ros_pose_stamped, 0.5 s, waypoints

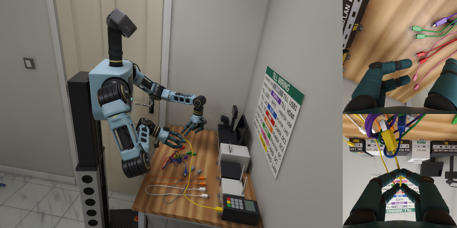R 386 -75 198, 92 -17 -36, 18 98 0, 0, tips 18 -2 130, 19 7 131, -19 5 132, -19 -4 132. L 523 187 118, 0 0 -100, -93 -37 0, 63, tips 18 92 115, 19 13 111, -19 13 111, -19 92 115. Base. Camera 216 -1018 798, 10 91 -41, 99 -8 6
right_pose: {position: {x: 0.3861, y: -0.0751, z: 0.1981}, orientation: {x: 0.074, y: 0.822, z: -0.052, w: 0.562}}
right_gripper: {position: 0.0000}
right_thumb: {thumb_x: 0.0184, thumb_y: -0.0025, thumb_z: 0.1302}
right_index: {index_x: 0.0186, index_y: 0.0073, index_z: 0.1312}
right_middle: {middle_x: -0.0186, middle_y: 0.0055, middle_z: 0.1316}
right_ring: {ring_x: -0.0186, ring_y: -0.0040, ring_z: 0.1319}
left_pose: {position: {x: 0.5226, y: 0.1870, z: 0.1179}, orientation: {x: -0.829, y: 0.560, z: 0.000, w: 0.002}}
left_gripper: {position: 0.0627}
left_thumb: {thumb_x: 0.0184, thumb_y: 0.0920, thumb_z: 0.1153}
left_index: {index_x: 0.0186, index_y: 0.0132, index_z: 0.1108}
left_middle: {middle_x: -0.0186, middle_y: 0.0135, middle_z: 0.1105}
left_ring: {ring_x: -0.0186, ring_y: 0.0920, ring_z: 0.1153}
base: {forward: 0.0000, left: 0.0000, turn_left: 0.000}

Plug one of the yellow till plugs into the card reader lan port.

right_pose: {position: {x: 0.3924, y: -0.0817, z: 0.2052}, orientation: {x: 0.198, y: 0.735, z: -0.166, w: 0.627}}
right_thumb: {thumb_x: 0.0188, thumb_y: 0.0257, thumb_z: 0.1100}
right_index: {index_x: 0.0186, index_y: -0.0336, index_z: 0.0969}
right_middle: {middle_x: -0.0186, middle_y: -0.0345, middle_z: 0.0963}
right_ring: {ring_x: -0.0186, ring_y: 0.0368, ring_z: 0.0948}
left_pose: {position: {x: 0.5225, y: 0.1871, z: 0.1178}, orientation: {x: -0.829, y: 0.560, z: 0.000, w: 0.002}}
left_thumb: {thumb_x: 0.0184, thumb_y: 0.0925, thumb_z: 0.1147}
left_index: {index_x: 0.0186, index_y: 0.0130, index_z: 0.1108}
left_middle: {middle_x: -0.0186, middle_y: 0.0136, middle_z: 0.1110}
left_ring: {ring_x: -0.0186, ring_y: 0.0919, ring_z: 0.1155}
base: {forward: 0.0003, left: -0.0001, turn_left: 0.001}
